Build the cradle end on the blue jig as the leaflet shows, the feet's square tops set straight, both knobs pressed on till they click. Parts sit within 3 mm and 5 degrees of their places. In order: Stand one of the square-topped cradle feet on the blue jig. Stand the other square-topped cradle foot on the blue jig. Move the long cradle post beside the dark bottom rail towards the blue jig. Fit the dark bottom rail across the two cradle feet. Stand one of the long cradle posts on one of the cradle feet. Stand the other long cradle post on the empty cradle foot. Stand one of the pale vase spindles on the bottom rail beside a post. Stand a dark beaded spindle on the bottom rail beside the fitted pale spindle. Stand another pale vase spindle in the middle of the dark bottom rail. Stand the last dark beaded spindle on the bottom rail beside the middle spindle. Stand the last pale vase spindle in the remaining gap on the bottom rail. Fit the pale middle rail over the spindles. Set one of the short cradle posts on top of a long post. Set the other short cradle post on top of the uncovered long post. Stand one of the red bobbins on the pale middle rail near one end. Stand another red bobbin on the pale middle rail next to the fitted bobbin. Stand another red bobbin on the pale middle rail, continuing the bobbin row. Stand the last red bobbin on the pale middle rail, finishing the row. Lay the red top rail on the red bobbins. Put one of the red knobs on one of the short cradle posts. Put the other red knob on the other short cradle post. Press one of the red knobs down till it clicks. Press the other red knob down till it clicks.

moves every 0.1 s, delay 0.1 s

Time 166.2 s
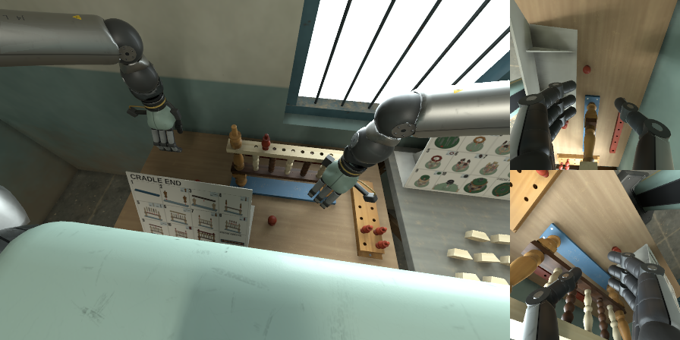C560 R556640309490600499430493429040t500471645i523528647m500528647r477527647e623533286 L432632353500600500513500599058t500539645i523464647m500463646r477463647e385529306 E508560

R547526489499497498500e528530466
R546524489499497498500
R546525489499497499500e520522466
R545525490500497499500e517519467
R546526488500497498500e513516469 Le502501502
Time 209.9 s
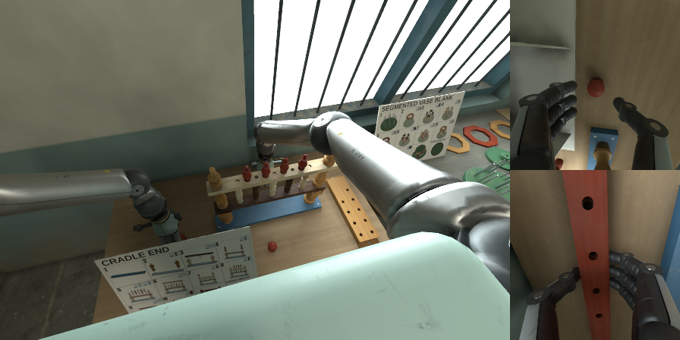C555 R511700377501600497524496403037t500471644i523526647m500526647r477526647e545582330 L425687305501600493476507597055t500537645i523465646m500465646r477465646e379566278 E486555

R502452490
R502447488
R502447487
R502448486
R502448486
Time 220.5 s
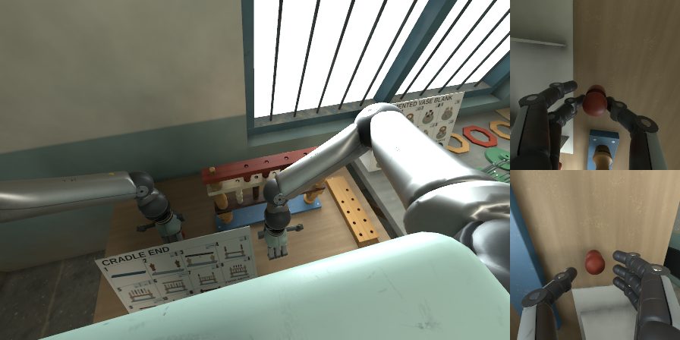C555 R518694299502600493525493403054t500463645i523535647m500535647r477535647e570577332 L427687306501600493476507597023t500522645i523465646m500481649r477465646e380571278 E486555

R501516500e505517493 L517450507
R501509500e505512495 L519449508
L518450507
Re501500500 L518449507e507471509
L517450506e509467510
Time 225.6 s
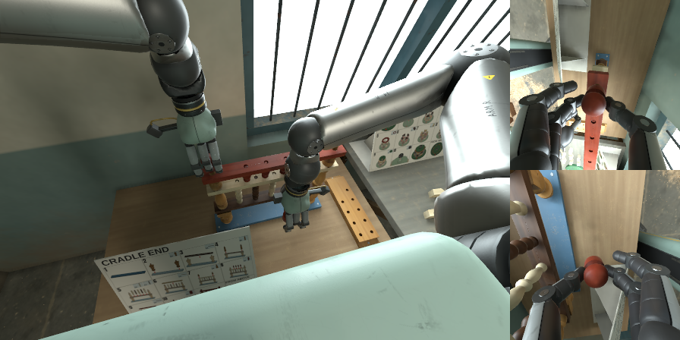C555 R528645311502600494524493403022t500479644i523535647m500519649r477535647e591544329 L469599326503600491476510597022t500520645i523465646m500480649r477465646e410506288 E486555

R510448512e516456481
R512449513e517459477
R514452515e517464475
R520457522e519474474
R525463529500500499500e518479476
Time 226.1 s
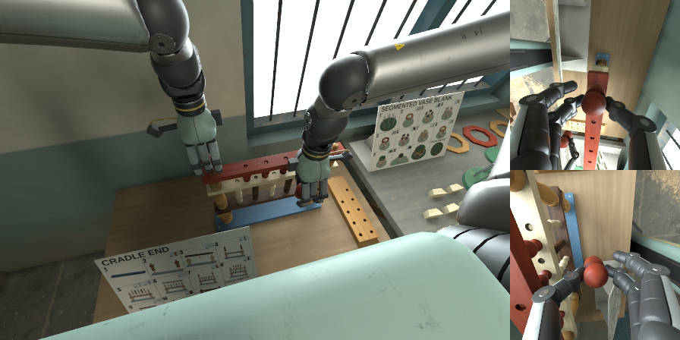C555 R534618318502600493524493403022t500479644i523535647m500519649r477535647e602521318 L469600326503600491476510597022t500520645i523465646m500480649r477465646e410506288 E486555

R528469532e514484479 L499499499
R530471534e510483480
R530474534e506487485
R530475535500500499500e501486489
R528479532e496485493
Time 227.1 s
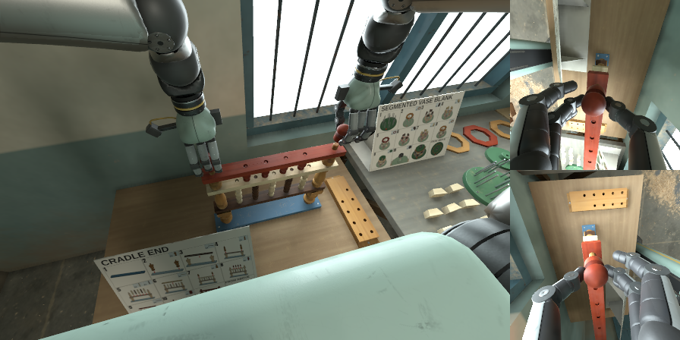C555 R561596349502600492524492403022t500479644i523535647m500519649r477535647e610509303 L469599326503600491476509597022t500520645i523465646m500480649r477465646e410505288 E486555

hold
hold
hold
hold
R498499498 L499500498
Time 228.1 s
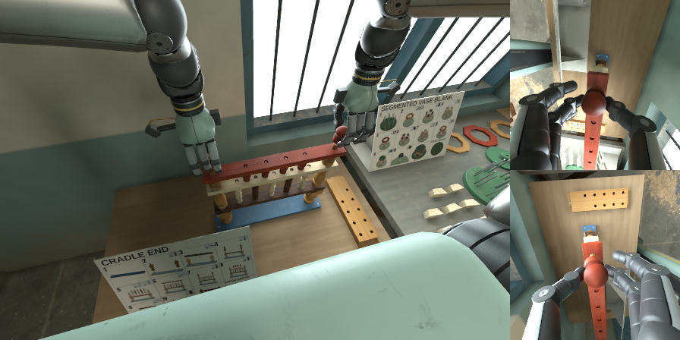C555 R560597349503600493524492403022t500479644i523535647m500519649r477535647e610510304 L468599326503600491476509597022t500520645i523465646m500480649r477465646e410506287 E486555

R498506498498500499500 L500498499499500504500
R499508499498500499500 L500499499499500505500
R499508499 L500500499499500504500
R499508498 L500500498499500504500
R499508497 L500499498499500504500
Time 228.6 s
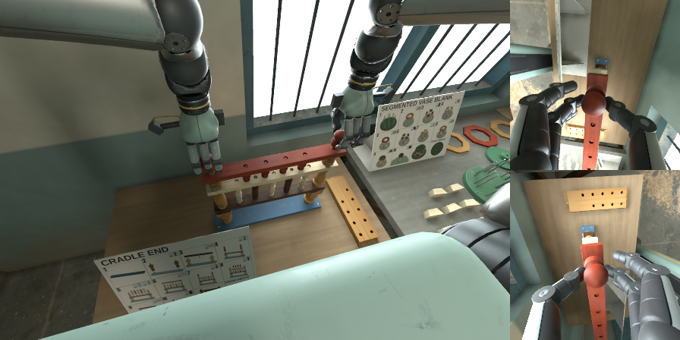C555 R560601349503599490524489403022t500479644i523535647m500519649r477535647e609511306 L468599326496599489475510596022t500520645i523465646m500480649r477465646e415504289 E486555

R499509498 L499499498499500505500e516494502
R499509499 L500499498499500505500e518492500
R499506499 L500499499500500504500e519492500
L500500499499500504500e518493500
Rt500498502 L499500499499500504500
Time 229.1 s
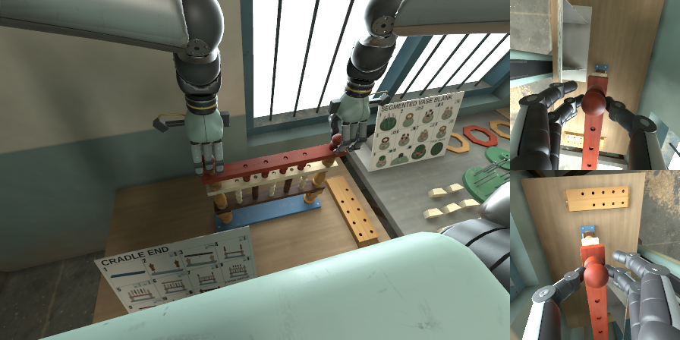C555 R560605349503599490524490403021t500480644i523535647m500519649r477535647e609513307 L468599326488598488474509596022t500520645i523465646m500480649r477465646e423501289 E486555

Rt500497502 L500500499499500504500
Rt500496503 L500500499499500504500
L500499499499500504500
R499502498499500500500t500499502 L500499499500500504500
Rt500501500 L500500499500500504500e516496499
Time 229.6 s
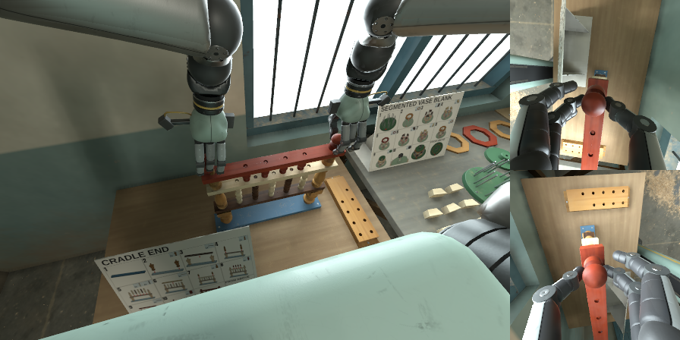C555 R560605349503599490524490403024t500476647i523535647m500518648r477535647e609513307 L469599326481597485473509596022t500520645i523465646m500480649r477465646e431500290 E486555

Le512496498
hold
hold
hold
L499499499500500498500
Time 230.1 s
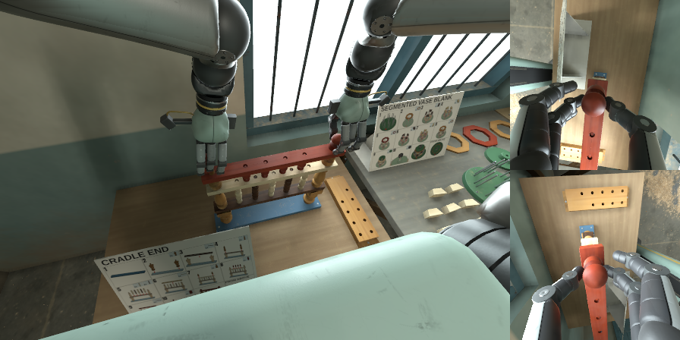C555 R560605349503599489524489404025t500475647i523535647m500518648r477535647e609512308 L469600326478596485473508596022t500520645i523465646m500480649r477465646e434498290 E486555

L499500498500500497500
L498500498501500496500
L498500499501500496500
L498499499501500496500
L499499499501500496500
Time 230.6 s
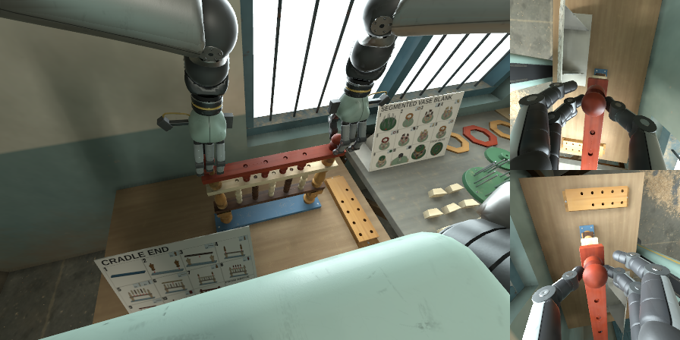C555 R560605349504599489524489404025t500475647i523535647m500518648r477535647e609512308 L469600326484598486474509596022t500520645i523465646m500480649r477465646e430499289 E486555

L499499499501500496500
L499500498501500496500
L499499498501500496500
L499499499500500496500
L498499499500500496500
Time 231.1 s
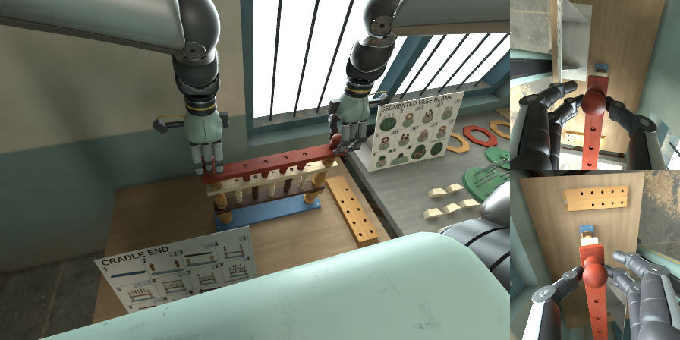C555 R560605349503599489524489404025t500475647i523535647m500518648r477535647e609512308 L469600326491599488474509596022t500520645i523465646m500480649r477465646e423499288 E486555

L498500499501500496500
L498500499501500496500
L499499499501500496500
L499499499501500496500
L499499499501500496500
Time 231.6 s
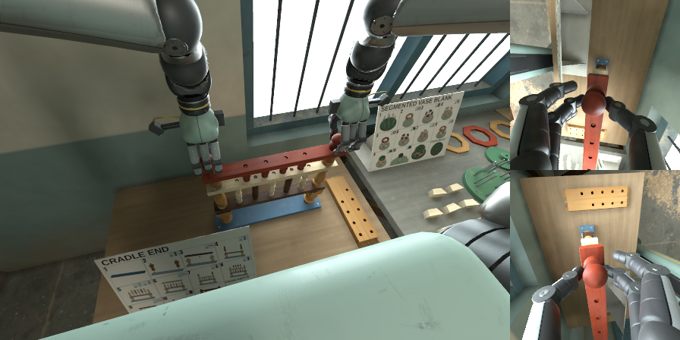C555 R560605349504599489524489404025t500475647i523535647m500518648r477535647e609513308 L468600326498599489475510596022t500520645i523465646m500480649r477465646e417501287 E486555

L499499499501500496500
L499500499501500496500
L499503499
L499505499
L499507499
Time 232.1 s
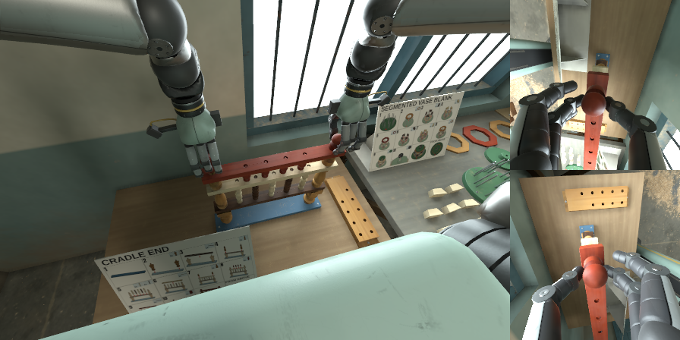C555 R560605349504599489524489404025t500475647i523535647m500518648r477535647e609513308 L468601326504599491476510597022t500520645i523465646m500480649r477465646e412502286 E486555

L499508498
L499510498
L499509499
L499506499
hold
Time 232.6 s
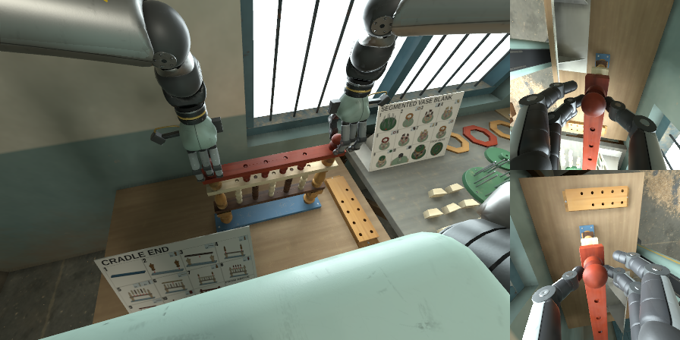C555 R560605349503599489524489404025t500475647i523535647m500518648r477535647e609513308 L468605326504599490476510597022t500520645i523465646m500480649r477465646e412505288 E486555

Lt500503500
Lt500504501
Lt500503500m500504499
Lt500499500m500501500
Lm500499501
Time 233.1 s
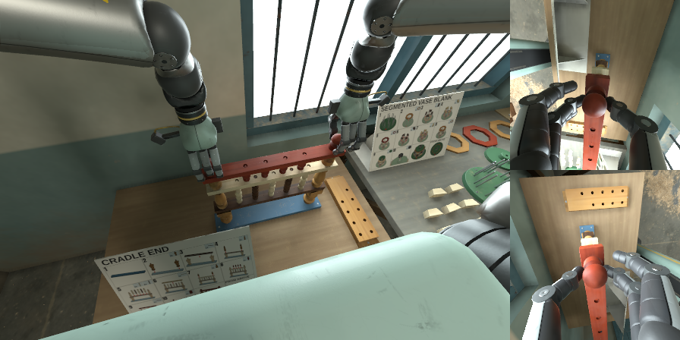C555 R560605349503599489524489404025t500475647i523535647m500518648r477535647e609513308 L468605326504599490476510597023t500522645i523465646m500481649r477465646e412505288 E486555

Li500499500m500498500r500499500
Lt500499500i500498500m500498500r500498500
Lt500501500m500498500
Lt500504500i500496500m500496500r500496500
Lt500511500i500493500m500492499r500493500
Lt500519500i500490500m500486498r500490500
Lt500520499i500489500m500483497r500489500
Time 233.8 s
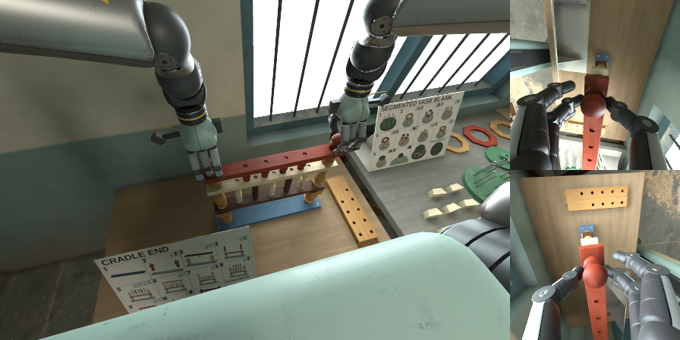C555 R560605349503599489524489404025t500475647i523535647m500518648r477535647e609513308 L468606326504599490476510596030t500524645i523461646m500476649r477461646e412505288 E486555

Lt500512500i500493500m500488498
Lt500505500i500497500m500494499r500497500
Li500501500m500499500
L499505498503500501500r500502500
L499511498506501503500t500499500i500502500r500503500
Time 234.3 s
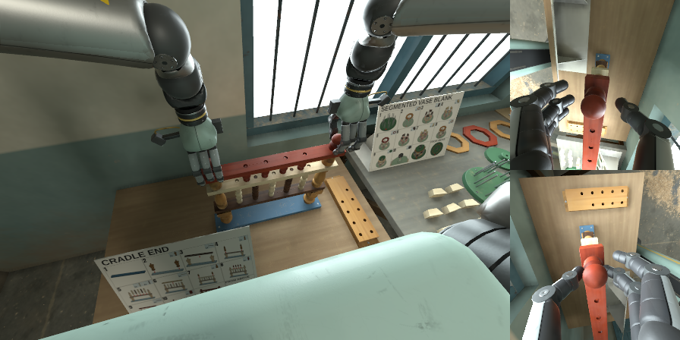C555 R560605349503599489524489404025t500475647i523535647m500518648r477535647e609513308 L468606326504599490476510596062t500540645i523452647m500461646r477451646e412505288 E486555

L500515497506501503500i500503500r500503500
L501516497506500502500i500503500r500503500
L501520498i500503500r500503500e504507506
L499523499i500503500r500503500
L499523499i500503500r500504500
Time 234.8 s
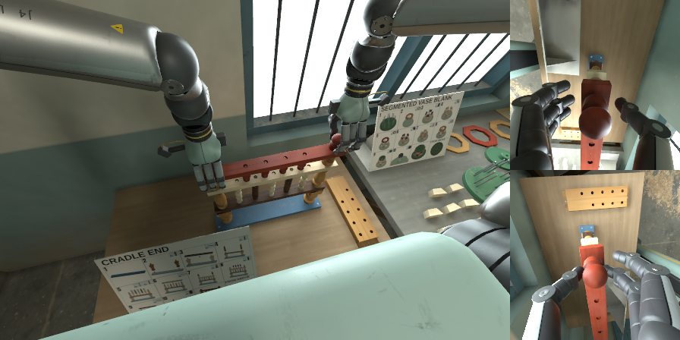C555 R560605349503599489524489404025t500475647i523535647m500518648r477535647e609513308 L469614326499600500476500597061t500540645i523455647m500461646r477455646e413508290 E486555

L499520499i500504500
L499516499r500504500
R500501498 L500513499i500504500
L499514498r500503500
L499517498
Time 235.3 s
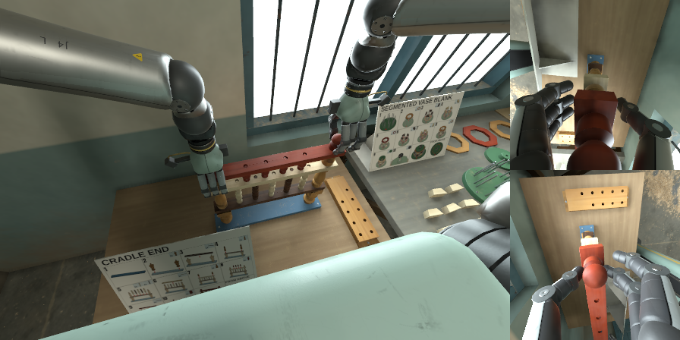C555 R560605349503599489524489404025t500475647i523535647m500518648r477535647e609513308 L469623326500600500476500597061t500540645i523460647m500461646r477460646e414513294 E486555

L498517498
hold
hold
hold
L498507498498500501500
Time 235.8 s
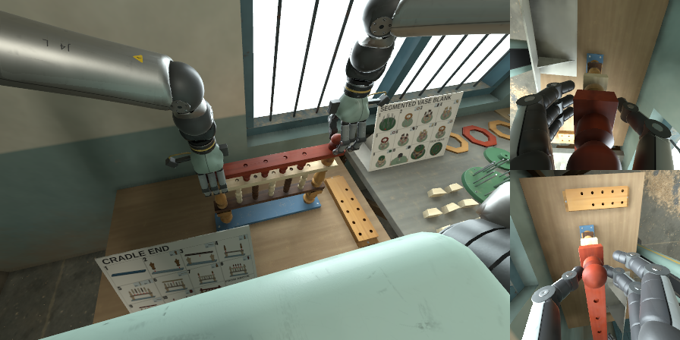C555 R560605350503599490524489404025t500475647i523535647m500517648r477535647e608513309 L469623327500600501476499597061t500540645i523462647m500461646r477461646e413513295 E486555

L498497498497500501500
L499486499496500500500
L499475499497500499500
L499470499498500499500e500483490
L499470498498500500500
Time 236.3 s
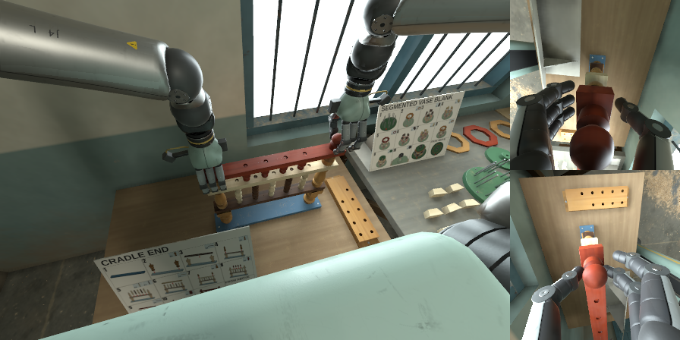C555 R560605349503599489524489404025t500475647i523535647m500518648r477535647e609512307 L469617326500600497476503597061t500540645i523462647m500462646r477461646e413510292 E486555

L500474499497500500500
L500479500
L499489500
hold
hold
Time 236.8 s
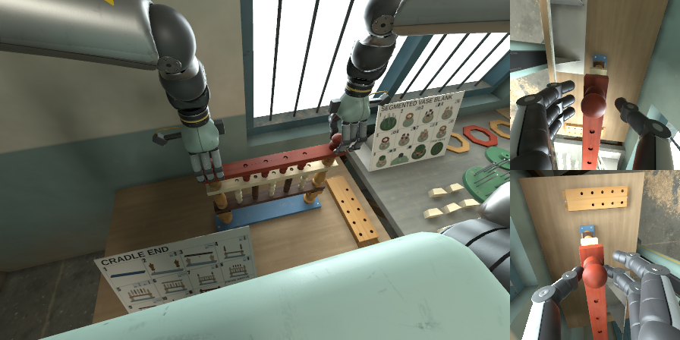C555 R560605349503599489524489404025t500475647i523535647m500518648r477535647e609512307 L469606326501600493476506597061t500540645i523462647m500462646r477461646e413504288 E486555

hold
Lt500490501m500505501
Lm500504502
Lt500490500
Lt500490500m500504501
L499499499t500490499m500504501
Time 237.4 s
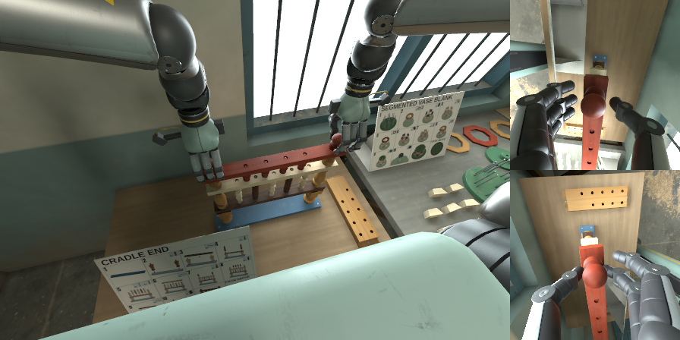C555 R560605349503599489524489404025t500475647i523535647m500518648r477535647e609512307 L469606326501600493476506597048t500531645i523462647m500465648r477461646e414504288 E486555

Lm500505501
Lm500505501
Lt500497500m500506500
Lm500506500
Lm500506500
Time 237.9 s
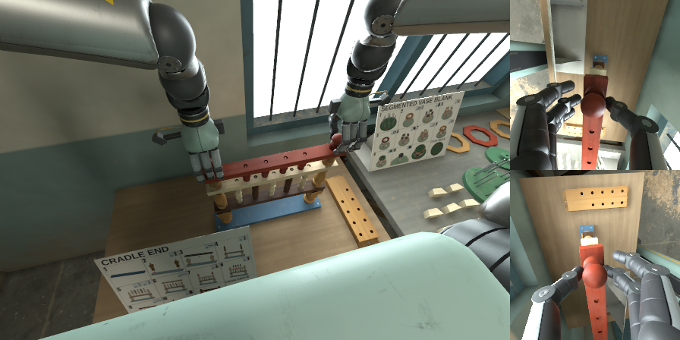C555 R560605349503599489524489404025t500475647i523535647m500518648r477535647e609512307 L469605326501600493476506597032t500522645i523462647m500472649r477461646e413504288 E486555

Lm500506500
Lt500499500m500506499
Lm500507499
L499498499t500498500m500507499
L499496499t500497500
L499495499
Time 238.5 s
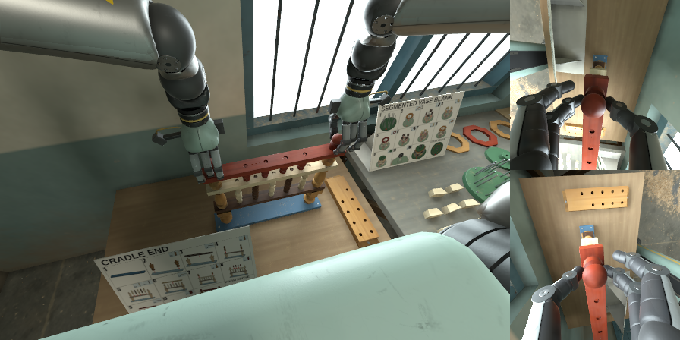C555 R560605349503599489524489404025t500475647i523535647m500518648r477535647e609512307 L469605326501600493476507597025t500522645i523462647m500479649r477461646e413504288 E486555

L499495499t500497499
hold
Lt500497498
hold
hold
L500502499t500499499m500502499
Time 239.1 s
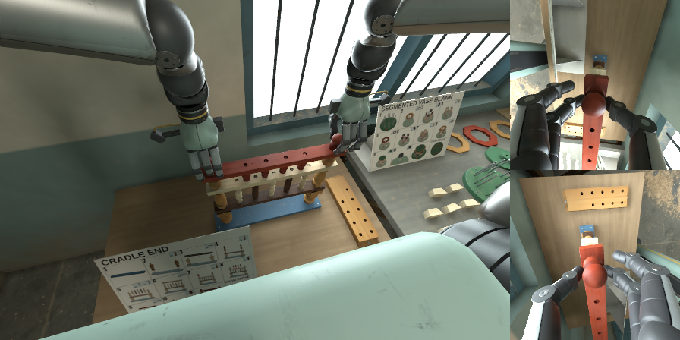C555 R560605349503599489524489404025t500475647i523535647m500518648r477535647e609512307 L468604326501600493476507597023t500521645i523462647m500480649r477461646e413503287 E486555

L500505499t500500501m500500501
L499504498t500501501i500499500m500499500r500499500
Lm500499500
L499501499t500502500i500498500m500498500r500498500
Li500498500r500498500
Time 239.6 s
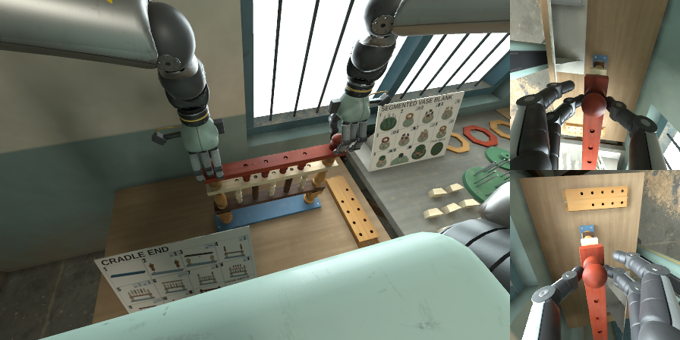C555 R560605349503599489524489404025t500475647i523535647m500518648r477535647e609512307 L468605326501600493476507597025t500522645i523461647m500479649r477461646e413504288 E486555

Lt500506500i500494500m500494500r500494500
Lt500513499i500491500m500489498r500491500
Lt500516500i500489500m500483497r500489500
Li500493500m500485498r500493500
Li500497500m500491499r500497500
Li500501500m500498500r500501500
